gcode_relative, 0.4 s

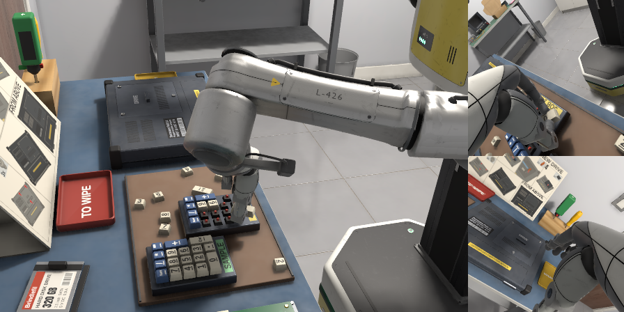R 563 -178 257, 0 0 -100, 100 0 0, 104, tips 9 -10 133, 25 112 135, 7 113 135, -11 113 131. L 652 330 54, 1 -1 -100, 43 90 0, 3, tips 17 -37 122, 19 -65 124, 7 -48 68, -11 -46 60. Camera 827 956 569, -21 -82 -54, -97 23 2

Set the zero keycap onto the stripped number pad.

T1 G91 G1 X0.0 Y-0.3 Z0.0
T2 G91 G1 X0.4 Y-10.2 Z0.0 A0.1 B0.1 C-27.6 S0.5
